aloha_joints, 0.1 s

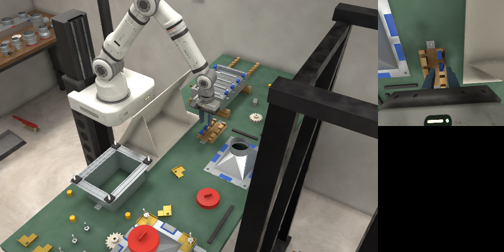R joints -12 31 116 0 33 100, 523 102 62, 1 0 -100, -100 -4 -1, 29. Torso joints 532. Base. Camera 1162 -929 1051, -44 63 -64, 82 57 -1
[-0.217, 0.543, 2.022, -0.001, 0.569, 1.753, 0.26, 0.532, 0.000, 0.000, 0.000]

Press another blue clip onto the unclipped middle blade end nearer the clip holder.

[-0.217, 0.571, 2.023, -0.001, 0.541, 1.754, 0.26, 0.532, 0.000, 0.000, 0.000]
